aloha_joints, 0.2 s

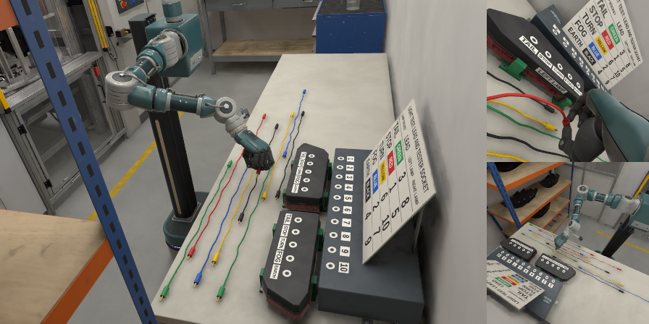R joints 91 90 -109 106 41 -48 46, 493 -499 85, 3 -29 -96, 98 -19 9, 1, tips 18 36 106, 18 59 108, 7 45 63, -10 43 56, -22 41 51. Torso joints 716. Base. Camera 776 -1452 788, -27 79 -55, 96 27 -10
[1.597, 1.564, -1.896, 1.854, 0.724, -0.842, 0.799, 0.01, 0.018, 0.036, 0.106, 0.018, 0.059, 0.108, 0.007, 0.045, 0.063, -0.010, 0.043, 0.056, -0.022, 0.041, 0.051, 0.716, 0.000, 0.000, 0.000]

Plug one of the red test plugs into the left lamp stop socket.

[1.612, 1.475, -1.842, 1.736, 0.958, -0.779, 0.832, 0.00, 0.020, 0.052, 0.096, 0.022, 0.042, 0.097, 0.007, 0.044, 0.063, -0.010, 0.043, 0.056, -0.021, 0.041, 0.051, 0.716, 0.000, 0.000, -0.001]
